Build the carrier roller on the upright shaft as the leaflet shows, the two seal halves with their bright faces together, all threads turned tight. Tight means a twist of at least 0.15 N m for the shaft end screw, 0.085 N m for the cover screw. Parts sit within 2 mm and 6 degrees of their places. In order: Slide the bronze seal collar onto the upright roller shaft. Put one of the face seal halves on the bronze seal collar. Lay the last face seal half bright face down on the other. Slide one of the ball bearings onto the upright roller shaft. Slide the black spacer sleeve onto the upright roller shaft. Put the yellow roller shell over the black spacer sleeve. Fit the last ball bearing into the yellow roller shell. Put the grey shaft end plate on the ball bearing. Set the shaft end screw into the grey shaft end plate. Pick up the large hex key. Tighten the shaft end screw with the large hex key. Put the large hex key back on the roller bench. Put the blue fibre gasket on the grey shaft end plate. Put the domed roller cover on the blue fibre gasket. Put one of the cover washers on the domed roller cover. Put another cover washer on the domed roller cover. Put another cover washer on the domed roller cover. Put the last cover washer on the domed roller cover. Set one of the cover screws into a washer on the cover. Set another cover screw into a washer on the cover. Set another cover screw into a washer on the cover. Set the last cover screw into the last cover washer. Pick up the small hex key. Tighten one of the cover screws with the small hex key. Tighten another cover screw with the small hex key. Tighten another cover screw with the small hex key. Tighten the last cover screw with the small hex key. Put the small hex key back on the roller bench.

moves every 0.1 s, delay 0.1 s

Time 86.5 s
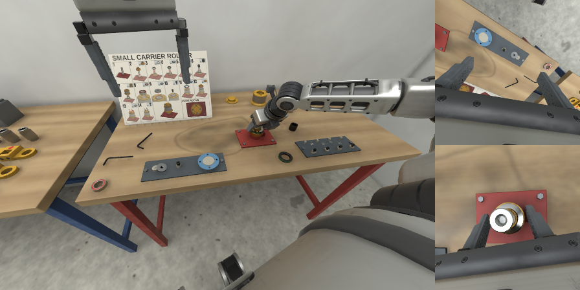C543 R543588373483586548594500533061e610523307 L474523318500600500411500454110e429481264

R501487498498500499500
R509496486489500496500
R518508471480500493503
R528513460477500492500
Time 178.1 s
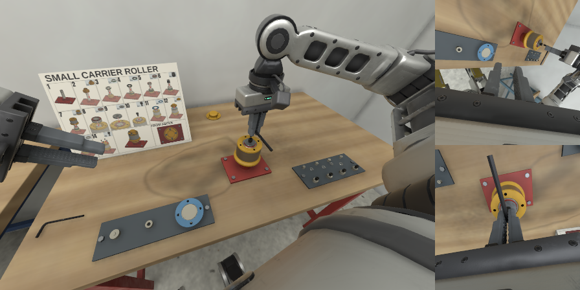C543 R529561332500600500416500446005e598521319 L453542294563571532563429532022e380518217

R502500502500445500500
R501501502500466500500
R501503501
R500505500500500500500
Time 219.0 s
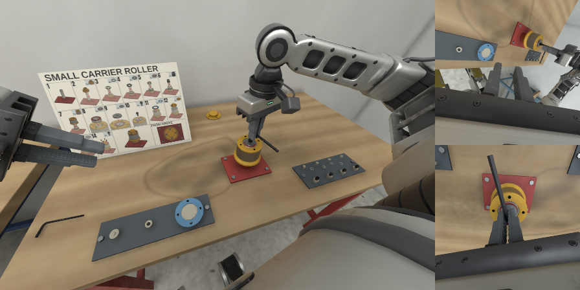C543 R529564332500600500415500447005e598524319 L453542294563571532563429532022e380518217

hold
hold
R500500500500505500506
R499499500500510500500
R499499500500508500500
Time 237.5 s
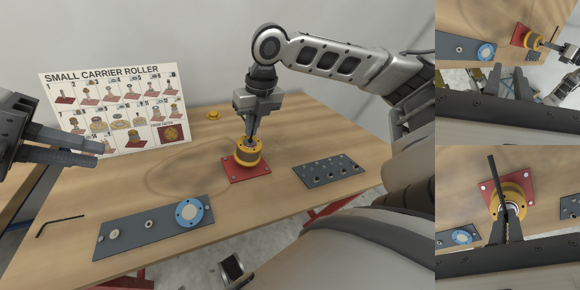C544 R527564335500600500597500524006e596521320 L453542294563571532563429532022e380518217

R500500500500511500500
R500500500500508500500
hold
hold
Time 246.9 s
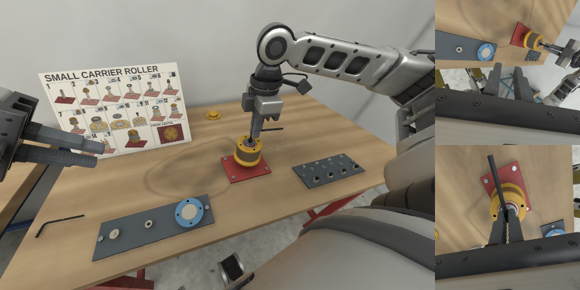C543 R530563334500600500517500401006e599521318 L453542294563571532563429532022e380518217

hold
hold
R500500500
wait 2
R500496500
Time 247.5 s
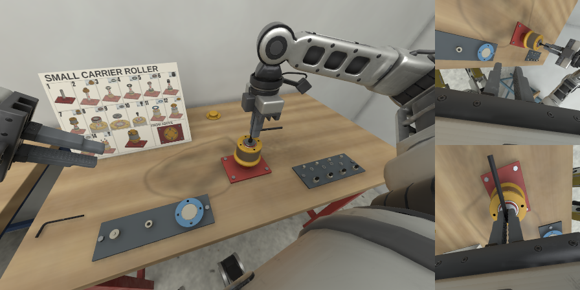C543 R530563334500600500519500402005e599521318 L453542294563571532563429532022e380518217

R500492500500497500500
R500494501500482500500
R499498503500465500500
R498500503500455500500
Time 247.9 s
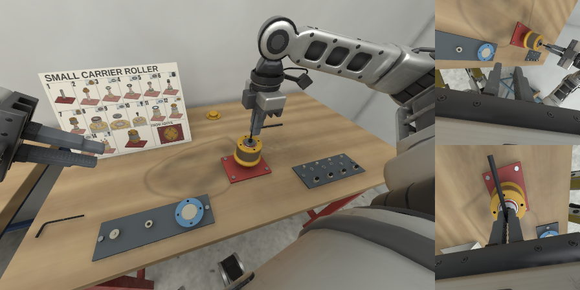C543 R530561334500600500537500407005e598520319 L453542294563571532563429532022e380518217

R498500503500452500500
R497500502500451500500
R497500501500454500500e499497501
R498502501500471500500
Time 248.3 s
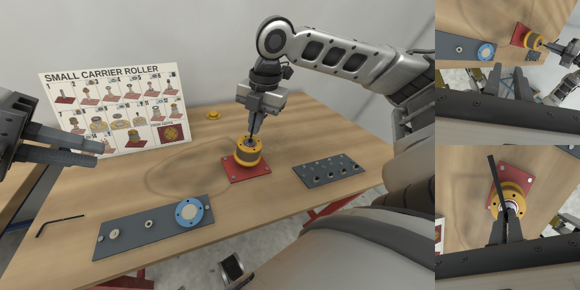C543 R528561335500600500588500453005e597521319 L453542294563571532563429532022e380518217

R500503500
R501505500500500500500
R500505500500503500500
R500504500500505500500
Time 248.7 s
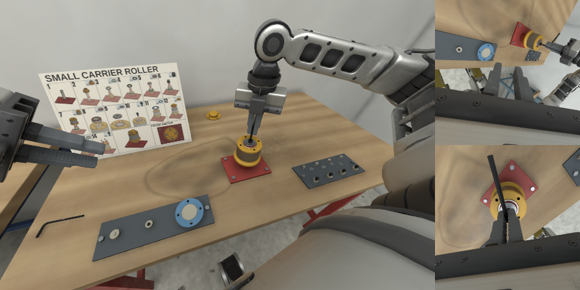C543 R528563335500600500595500468005e597521319 L453542294563571532563429532022e380518217

R500502499500506500500
R500501500500505500500
hold
hold
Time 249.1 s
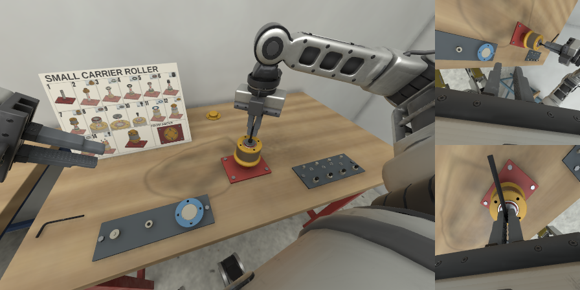C543 R528564335500600500592500461005e597521319 L453542294563571532563429532022e380518217

R500500500500505501506
R500500500500510501500
R500500500500508500500
hold
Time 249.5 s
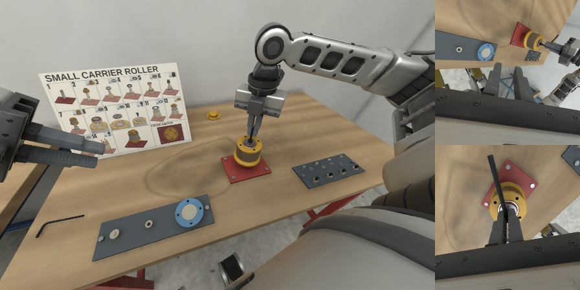C543 R529564335500600500588500453006e598521319 L453542294563571532563429532022e380518217

hold
hold
hold
R500500500500506500500
R500500500500511500500
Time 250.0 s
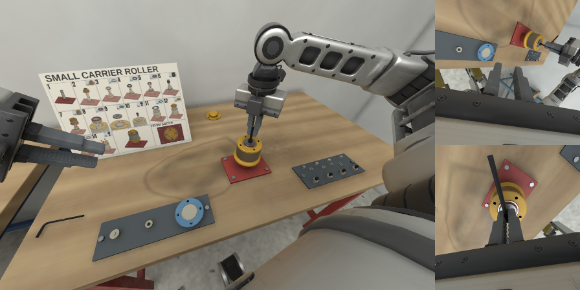C543 R529564335500600500586500449006e597521319 L453542294563571532563429532022e380518217

R500500500500508500500
R500500500501503501500
hold
R500500500500500500500
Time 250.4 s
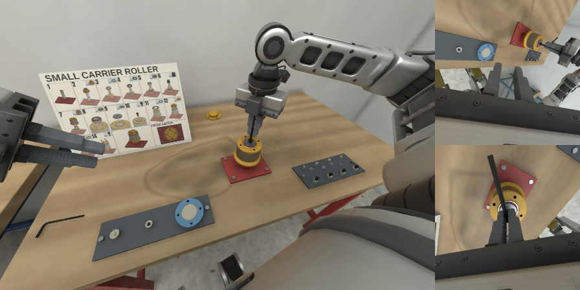C543 R529563335500600501582501443006e598521319 L453542294563571532563429532022e380518217

hold
R500501500500501500500
R501500500500506500500
R501500500500510500500
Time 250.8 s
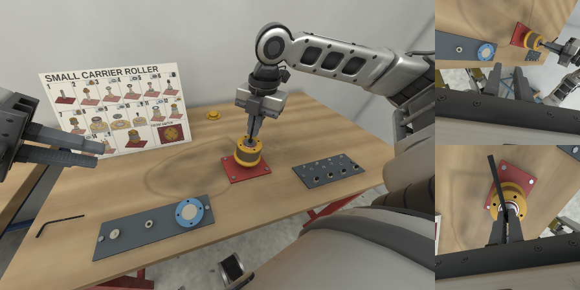C543 R529563335500600500580500440006e598521319 L453542294563571532563429532022e380518217

R500500500500508500500
hold
hold
hold
R501501500500506500500
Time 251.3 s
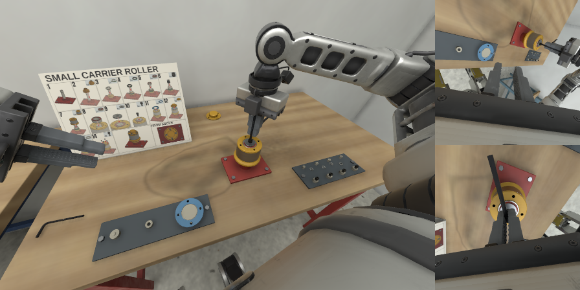C543 R529563335500600500576500435006e598521319 L453542294563571532563429532022e380518217

R501501499500511500500
R501500500500508500500
hold
hold
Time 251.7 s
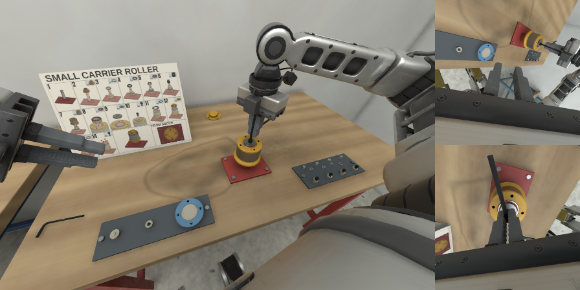C543 R529563335500600500568500427006e598521319 L453542294563571532563429532022e380518217

hold
R500500499500506500500
R500500499500511500500
R500500500500508500500
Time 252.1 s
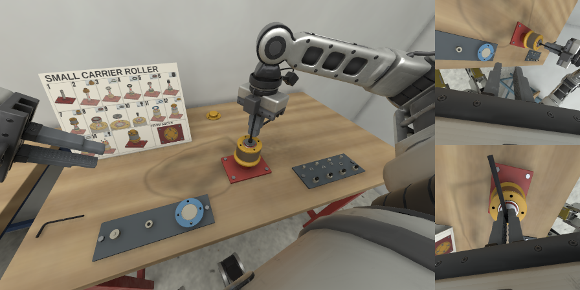C543 R529563335500600500562500422006e598521318 L453542294563571532563429532022e380518217

hold
hold
hold
R500500499500506500500
R501500499500511500500
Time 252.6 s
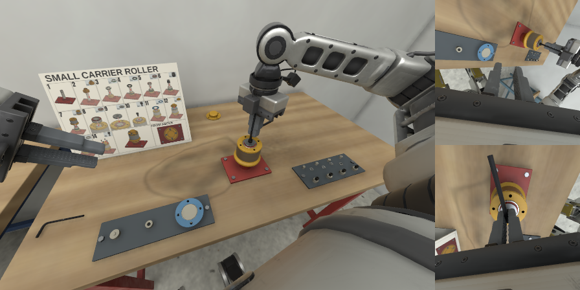C543 R529563335500600500560500420006e598522318 L453542294563571532563429532022e380518217

R501500499500508500500
hold
hold
R500500500500506500500
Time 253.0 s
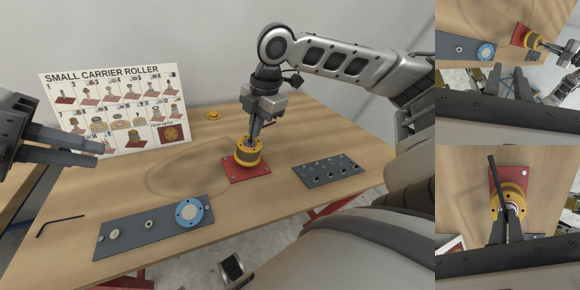C543 R529563335500600500552500414006e599522318 L453542294563571532563429532022e380518217

R500500500500511500500
R500500500500508500500
hold
hold
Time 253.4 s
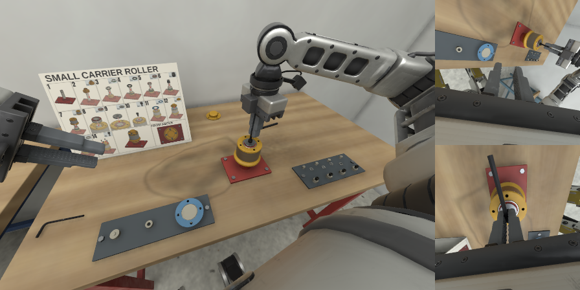C543 R529563334500600500543500410006e599522318 L453542294563571532563429532022e380518217

R500500500500506500500
R500500499500511500500
R500500499500508499500
hold
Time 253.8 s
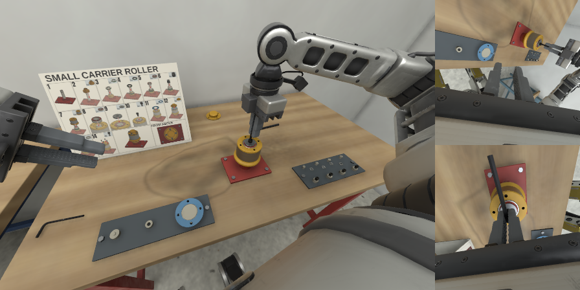C543 R530563334500600500534500406006e599522318 L453542294563571532563429532022e380518217

R500500500500500500500
hold
R501500500500501500500
R500500500500506500500
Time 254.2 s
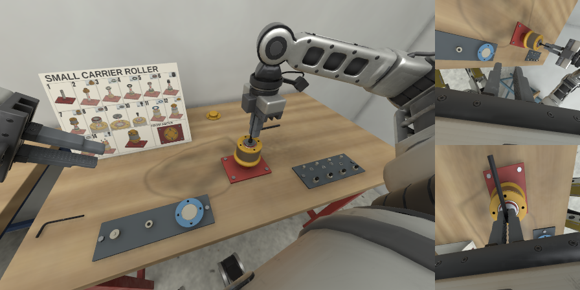C543 R530563334500600500533500406006e599522318 L453542294563571532563429532022e380518217

R500500500500510500500
R500500500500508500500
hold
hold
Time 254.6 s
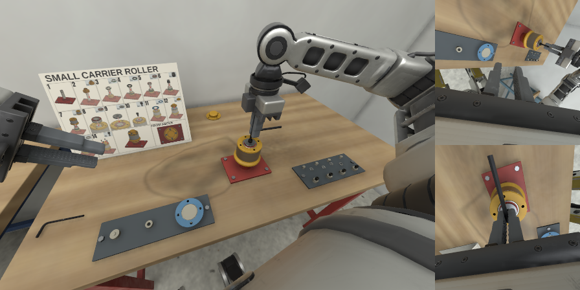C543 R530563334500600500523500403006e599522318 L453542294563571532563429532022e380518217

R500500499500505500500
R500500499500510500500
R500500499500508500500
hold
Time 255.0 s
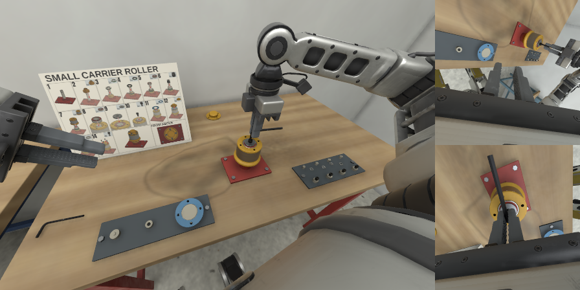C543 R530563334500600500514500401006e599522318 L453542294563571532563429532022e380518217

hold
R500500500500497500490
R500500501500495500500
R500500501500496500500
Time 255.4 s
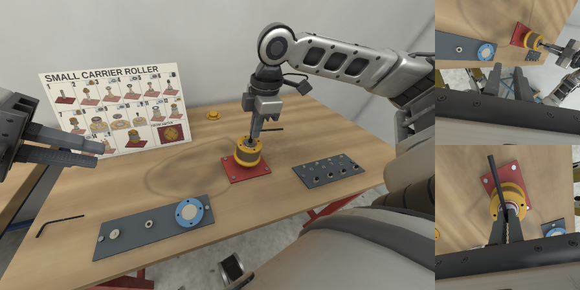C543 R530563334500600500515500401006e599522318 L453542294563571532563429532022e380518217

R500500500
hold
hold
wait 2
R500496500
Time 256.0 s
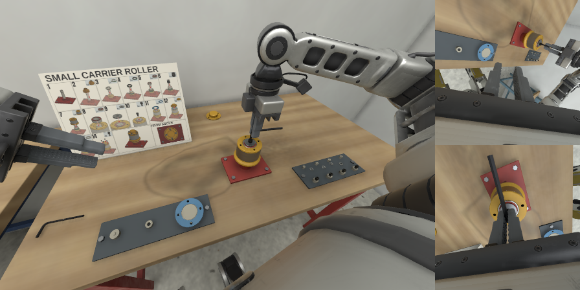C543 R530563334500600500518500402005e599522318 L453542294563571532563429532022e380518217

R500492500500497500500
R500494501500482500500e499494500
R499498503500465500500
R498500503500455500500
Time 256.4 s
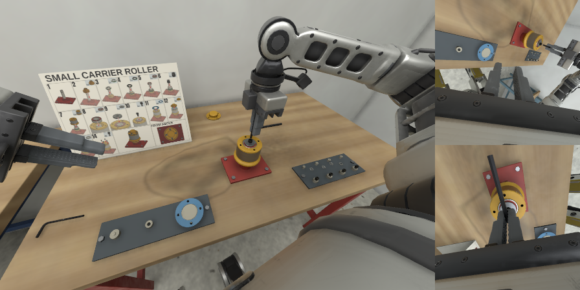C543 R529561334500600500543500410005e598520318 L453542294563571532563429532022e380518217

R498500503500452500500
R498500502500451500500
R497500501500454500500
R498501501500471500500
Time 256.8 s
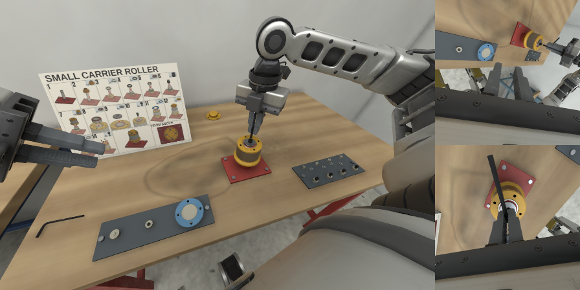C543 R528561335500600500591500459005e597521319 L453542294563571532563429532022e380518217

R499503501
R500505500500500500500
R500506499500504500500
R501504499500506500500
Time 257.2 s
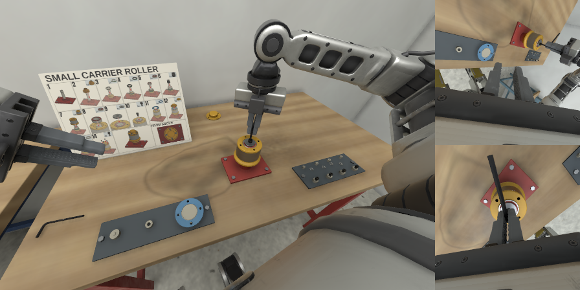C543 R528563335500600500594500465005e597522319 L453542294563571532563429532022e380518217

R501502500500506500500
hold
hold
R500501500500506500506
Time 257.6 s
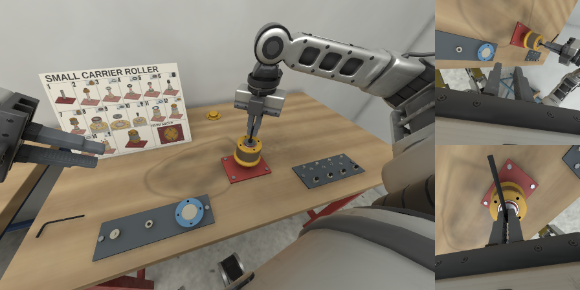C543 R528564335500600500592500460005e597522319 L453542294563571532563429532022e380518217

R501500500501511500500
R501500500501509500500
hold
hold
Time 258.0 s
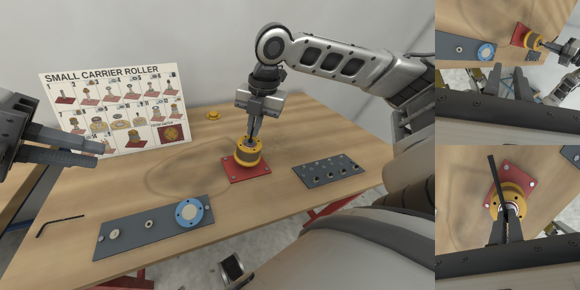C543 R529564335500600500587500450006e598522319 L453542294563571532563429532022e380518217

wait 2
R500500500500506500500
R500500500500510500500
R500500500500508500500
hold
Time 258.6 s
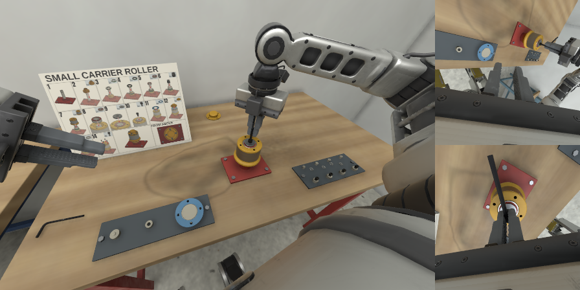C543 R529564335500600500582500443006e598522319 L453542294563571532563429532022e380518217

hold
R500500500500506500500
R500500500500510500500
R500500500500508500500
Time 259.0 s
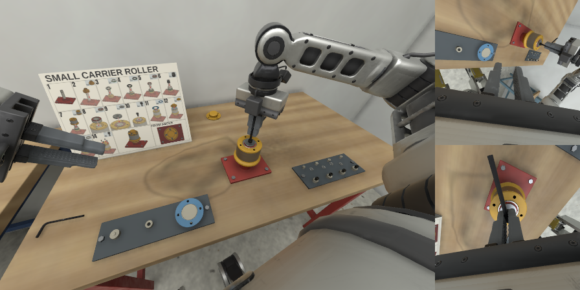C543 R529563335500600500578500437006e598522319 L453542294563571532563429532022e380518217

hold
hold
R501500499500506500500
R501500499500510500500e502495498
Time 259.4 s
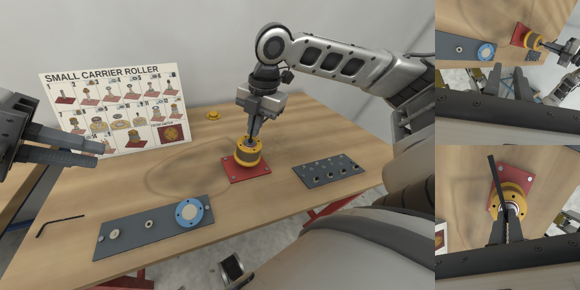C543 R529563335500600500574500433006e598522319 L453542294563571532563429532022e380518217

R500500500500508500500
R500500500
hold
hold
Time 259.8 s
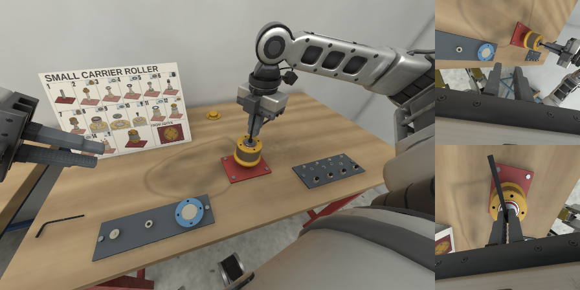C543 R529563335500600500567500426006e598521319 L453542294563571532563429532022e380518217

R500500500500506500500
R501500500500511500500
R501500500500508500500
hold
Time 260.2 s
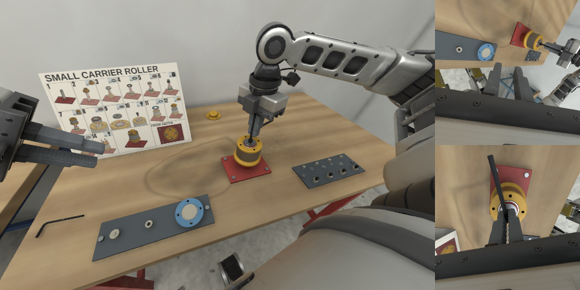C543 R529563335500600500559500419006e598521318 L453542294563571532563429532022e380518217

hold
R500500499500506500500
R500500499500511500500
R500500500500508500500
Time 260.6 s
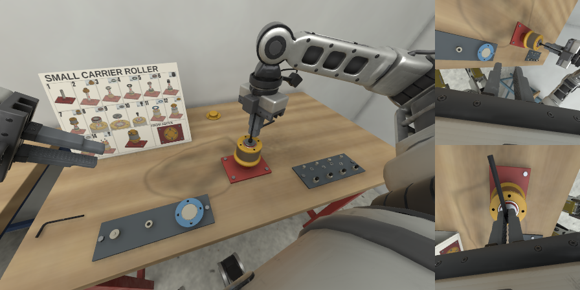C543 R529563335500600500552500415006e598521318 L453542294563571532563429532022e380518217

hold
hold
hold
R500500499500506500500
R500500499500511500500
